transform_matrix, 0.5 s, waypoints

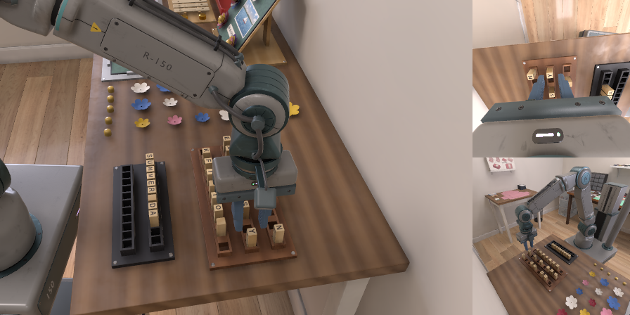R 527 -57 80, 0 0 -100, -98 -19 0, 28. Camera 495 -490 611, 1 73 -68, 100 1 3
matrix: 0.190 -0.982 0.001 0.527 -0.982 -0.190 -0.003 -0.057 0.004 0.000 -1.000 0.080; gripper: 0.028

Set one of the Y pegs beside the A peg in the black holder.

matrix: 0.189 -0.982 0.007 0.531 -0.982 -0.189 -0.003 -0.058 0.005 -0.006 -1.000 0.044
